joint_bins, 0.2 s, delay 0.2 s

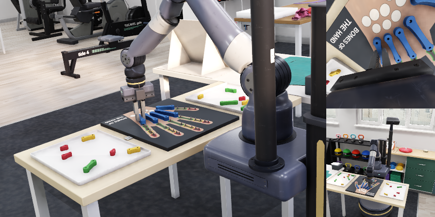R joints -12 49 79 0 52 32, 550 104 832, 0 0 -100, -35 -94 0, 11. Torso joints 470. Base. Camera -728 968 1375, 75 -57 -32, -63 -77 -10

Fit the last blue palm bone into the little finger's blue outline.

128 128 128 128 128 128 0 128 128 128 128
